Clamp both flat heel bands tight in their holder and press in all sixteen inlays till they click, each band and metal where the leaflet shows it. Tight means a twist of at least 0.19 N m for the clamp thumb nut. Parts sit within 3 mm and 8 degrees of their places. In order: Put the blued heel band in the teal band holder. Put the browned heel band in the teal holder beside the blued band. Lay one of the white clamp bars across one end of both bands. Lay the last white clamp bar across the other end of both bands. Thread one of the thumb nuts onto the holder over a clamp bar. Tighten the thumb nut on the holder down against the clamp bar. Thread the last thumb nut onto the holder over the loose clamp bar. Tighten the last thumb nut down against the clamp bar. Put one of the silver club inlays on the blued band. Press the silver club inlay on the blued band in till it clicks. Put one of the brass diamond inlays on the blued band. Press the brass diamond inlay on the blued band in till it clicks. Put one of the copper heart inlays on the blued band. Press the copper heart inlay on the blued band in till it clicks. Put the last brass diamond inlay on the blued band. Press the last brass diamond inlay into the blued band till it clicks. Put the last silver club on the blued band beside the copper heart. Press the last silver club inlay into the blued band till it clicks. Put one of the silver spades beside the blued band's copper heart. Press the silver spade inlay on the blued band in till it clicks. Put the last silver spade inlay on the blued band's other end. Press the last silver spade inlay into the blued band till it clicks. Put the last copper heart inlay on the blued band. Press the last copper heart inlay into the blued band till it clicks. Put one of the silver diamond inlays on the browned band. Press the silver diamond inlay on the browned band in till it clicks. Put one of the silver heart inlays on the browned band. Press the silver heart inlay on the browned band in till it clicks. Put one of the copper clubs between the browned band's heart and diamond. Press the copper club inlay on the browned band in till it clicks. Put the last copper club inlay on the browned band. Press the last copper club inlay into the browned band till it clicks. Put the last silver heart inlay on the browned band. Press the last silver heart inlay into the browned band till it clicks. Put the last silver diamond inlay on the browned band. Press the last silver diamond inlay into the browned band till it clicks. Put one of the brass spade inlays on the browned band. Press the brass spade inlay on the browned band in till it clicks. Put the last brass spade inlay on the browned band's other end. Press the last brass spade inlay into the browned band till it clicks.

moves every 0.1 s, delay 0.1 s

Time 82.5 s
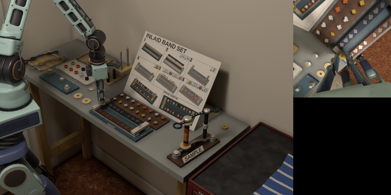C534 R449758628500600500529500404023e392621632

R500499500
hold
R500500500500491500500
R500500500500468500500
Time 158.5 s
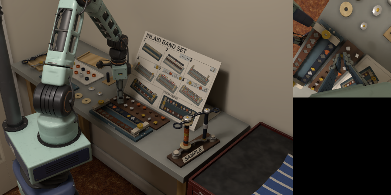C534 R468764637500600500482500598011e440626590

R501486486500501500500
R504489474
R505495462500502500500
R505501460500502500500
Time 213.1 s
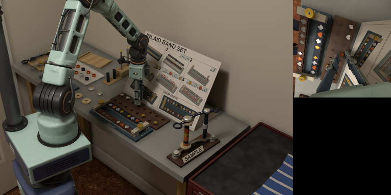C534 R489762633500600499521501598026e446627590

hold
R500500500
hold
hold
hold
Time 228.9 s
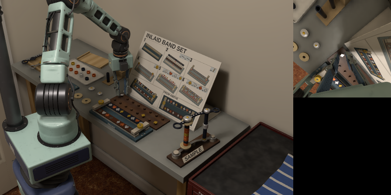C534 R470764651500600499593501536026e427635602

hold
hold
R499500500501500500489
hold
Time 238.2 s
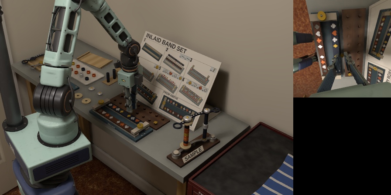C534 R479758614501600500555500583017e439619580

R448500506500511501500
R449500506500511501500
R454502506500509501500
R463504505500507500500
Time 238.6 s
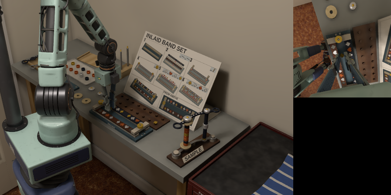C534 R457759616501600499568500573017e427616578

R477507502500505501500
R489509501500502501500
R497507501
hold
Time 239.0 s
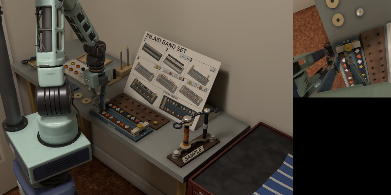C534 R448762617501600499572500569017e422616579

R500501500
R500501500500500500510
R500500500500500500506
hold
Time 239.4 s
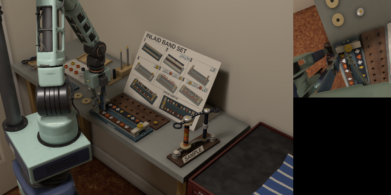C534 R448762617500600499572500569024e422617580

hold
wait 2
R500498500
R500496500
R501497499
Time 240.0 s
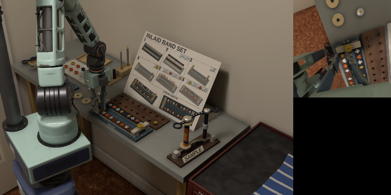C534 R448762617500600499572500569023e422617579

R502498498
hold
hold
R500500500500500500484
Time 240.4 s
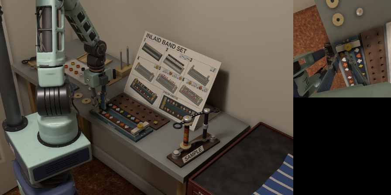C534 R448761617500600499572500569023e422616578

hold
hold
hold
hold
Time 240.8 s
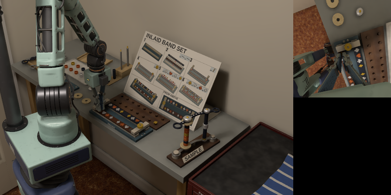C534 R448761616500600499572500569005e422616578

R500504500
R500508500
R500509500
R500510500500500500497
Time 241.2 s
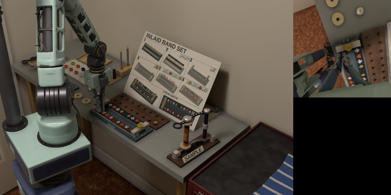C534 R449762616500600499572500569004e422617579

hold
hold
R500509500500500500500
hold
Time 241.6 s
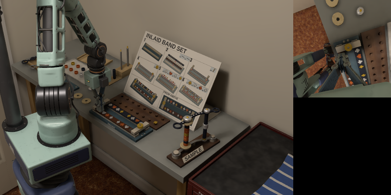C534 R449762616500600500572500569000e423617580

hold
hold
hold
R501501500499500500520
R503493500
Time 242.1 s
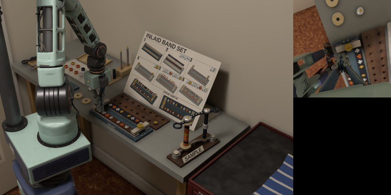C534 R449762616500600500572500569000e423617580

R510483497500502500500
R518476494501503500500
R530483490500505501500
R541494488500507500500
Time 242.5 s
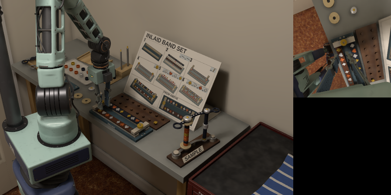C534 R455755615500600500574500567026e423614574

R547500487500507500500
R547500486500507500500e516506509
R547500486499508500500e517507510
R548500487499508499500e520507509
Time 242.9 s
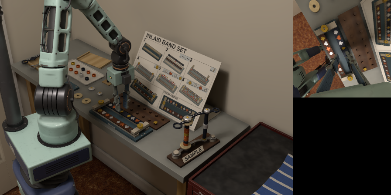C534 R475754609499600500582501558026e431615575

R548501486500508499500e522508509
R547501486500508499500
R544501487500507499500
R540504488500506499500
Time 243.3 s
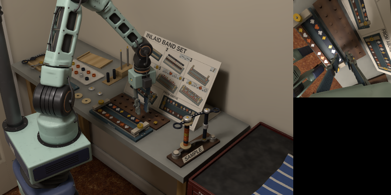C534 R496754604499600500588501547026e441619579

R528511491500504499500
R516517496500502499500
R507516498500501499500
R503511499
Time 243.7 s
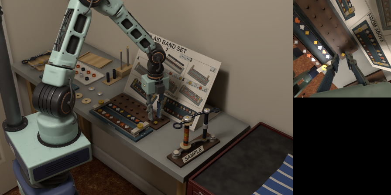C534 R507760601499600500590501543026e450624583

R500506499
R500502500
hold
hold
hold
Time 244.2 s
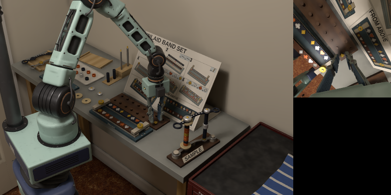C534 R507762600500600500590500543026e452625584

R500503500500501500500
R500505501
R501506501
R501506500500501500500
hold
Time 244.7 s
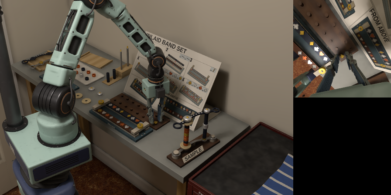C534 R507764601500600500591500542026e453626585

hold
R499500500500500500488
hold
hold
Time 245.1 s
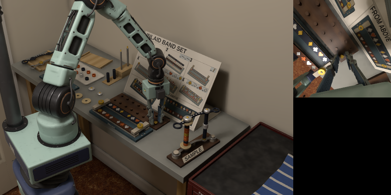C534 R507765600500600500591500541026e453627586

hold
hold
hold
R500494500
R498487499500499500500
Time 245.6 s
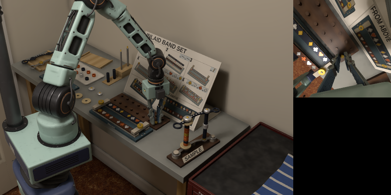C534 R507765600500600500591500541017e453627586

R494480497500498501500
R490477494500496501500
R479483488500491500500
R468491482500485500500
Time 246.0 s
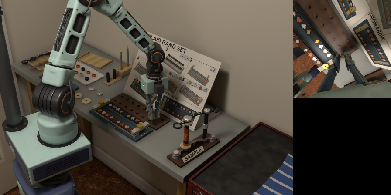C534 R505757599500600500590500544017e448622581

R462497478499482500500
R460501477499481500500
R466506481500484501500
R473512485500488501500
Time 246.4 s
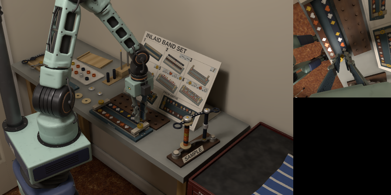C534 R489755590501600500576499565017e441614569

R485516492499493501500
R493517497
R498511499
R500505500
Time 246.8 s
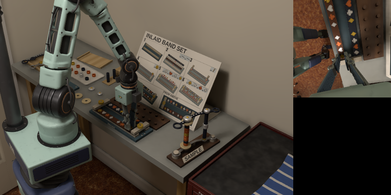C534 R481761585500600499567501574017e442614569

hold
R500500500500500500510
R500500500500500500506
hold
hold
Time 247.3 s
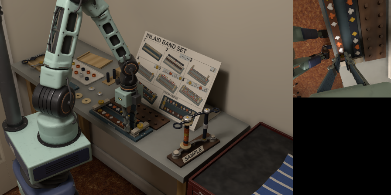C534 R481762585500600500567501574017e443615570

hold
hold
hold
hold
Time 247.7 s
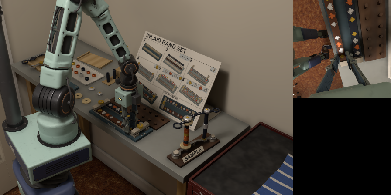C534 R481762585500600500567501574026e443614570

hold
hold
R500498500
R500496500
R500496501
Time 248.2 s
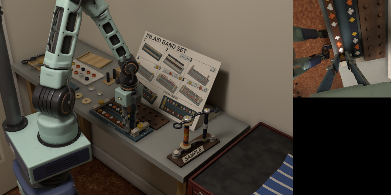C534 R481761585500600500567501574023e443614569

R500498501
hold
hold
R499500500500500500484
hold
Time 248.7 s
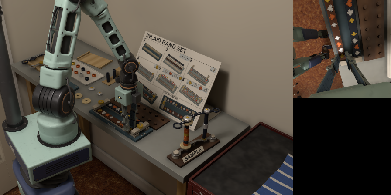C534 R481761586500600500567501574023e442614569

R500500500
hold
hold
hold
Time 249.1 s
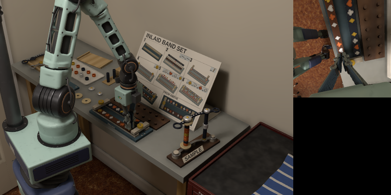C534 R481761586500600500567501574005e442614569

R500502500
R500505500
R500508500
R500509500
R500510500500500500497
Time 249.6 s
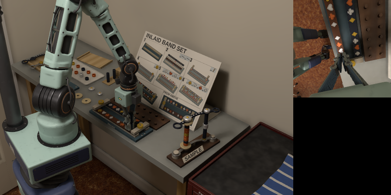C534 R481762586500600500567500574004e443614570

hold
hold
hold
hold
